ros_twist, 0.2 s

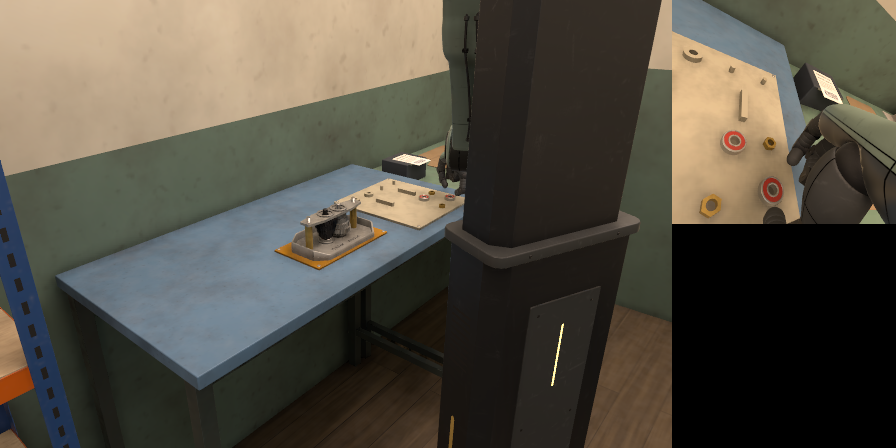R 592 -373 27, 0 0 -100, 99 -10 0, 34, tips 21 19 134, 21 93 136, 8 52 90, -13 48 80. Base. Camera -642 552 593, 83 -37 -40, -42 -91 -2

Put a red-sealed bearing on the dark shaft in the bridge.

twist: {linear: {x: -0.001, y: 0.004, z: -0.070}, angular: {x: -0.04, y: 0.00, z: 0.00}}
gripper: {position: 0.029}
thumb: {thumb_x: -0.004, thumb_y: 0.008, thumb_z: 0.012}
index: {index_x: -0.004, index_y: -0.009, index_z: 0.011}
middle: {middle_x: 0.000, middle_y: 0.000, middle_z: -0.006}
ring: {ring_x: 0.000, ring_y: 0.000, ring_z: -0.006}
cmd_vel: {linear: {x: 0.000, y: 0.000}, angular: {z: 0.00}}
